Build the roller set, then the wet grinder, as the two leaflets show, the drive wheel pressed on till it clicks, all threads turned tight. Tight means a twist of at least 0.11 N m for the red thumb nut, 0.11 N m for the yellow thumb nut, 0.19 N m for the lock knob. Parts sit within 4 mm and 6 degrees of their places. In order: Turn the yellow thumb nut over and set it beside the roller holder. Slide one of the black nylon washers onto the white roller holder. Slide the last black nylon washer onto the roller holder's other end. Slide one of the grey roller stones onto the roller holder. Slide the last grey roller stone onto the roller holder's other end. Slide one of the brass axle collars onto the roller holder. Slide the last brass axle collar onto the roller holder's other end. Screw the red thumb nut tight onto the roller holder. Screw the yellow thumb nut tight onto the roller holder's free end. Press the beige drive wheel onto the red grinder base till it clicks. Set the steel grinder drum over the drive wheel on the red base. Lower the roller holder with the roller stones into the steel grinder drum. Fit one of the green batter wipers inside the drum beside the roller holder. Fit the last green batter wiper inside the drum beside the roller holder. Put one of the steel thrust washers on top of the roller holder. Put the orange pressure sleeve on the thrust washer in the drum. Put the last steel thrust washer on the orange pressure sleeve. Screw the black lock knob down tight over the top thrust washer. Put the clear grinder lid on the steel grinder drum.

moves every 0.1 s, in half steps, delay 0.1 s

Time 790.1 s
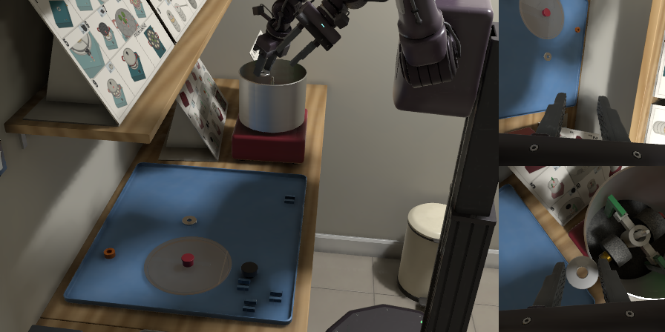C531 R509673660471593523563500577039e572580696 L520637595429569486430429506037e566549542

B503509432
B502508436
B502508440
B502507444
B502507449
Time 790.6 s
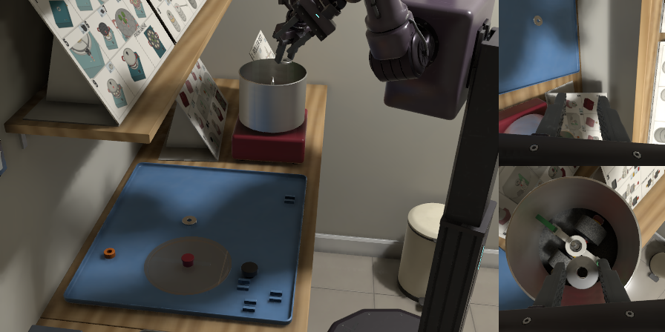C531 R527673686479593531582500557039e596580703 L520637620428569507435429525037e551549555

B502506454
B501505460
B501504466
B501504472
B501503478
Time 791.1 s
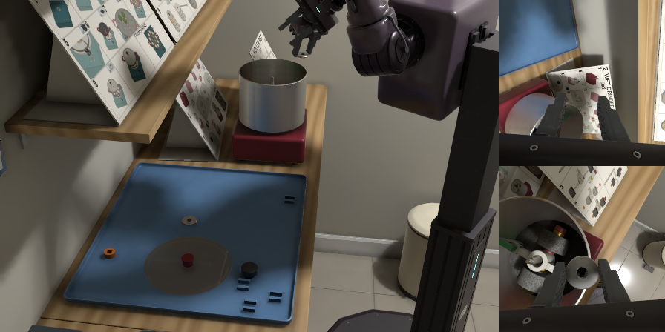C531 R541673698484593534590500543039e612580703 L523637633430569518439429535037e543549566

B500502484
B500501490
hold
hold
hold
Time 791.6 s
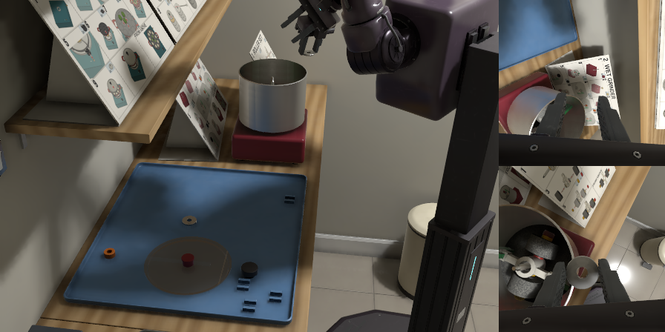C531 R545673700485593534592500539039e618580703 L525637637430569521441429538037e541549569

R500498497
R489500492500496500500
R472502487500490500500
R446506479500484500500
R422512469500478500500
